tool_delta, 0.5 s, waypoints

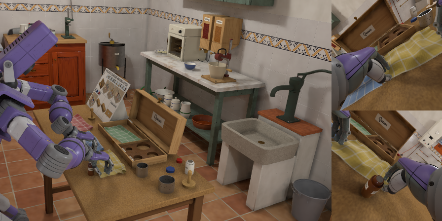R -231 852 1386, 17 98 11, 79 -20 59, 15, tips 15 32 124, 21 62 125, 4 62 125, -13 63 121. L -325 851 1559, 18 98 10, -84 21 -50, 16, tips 15 -31 124, 21 -62 125, 4 -62 125, -13 -62 122. Base. Camera 877, 3 35 93, 100 -8 0

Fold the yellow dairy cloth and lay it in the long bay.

R499506511500500500501t500500500i500500500m500500500r500500500 L500494511500500500499t500499500i500500500m500500499r500500500
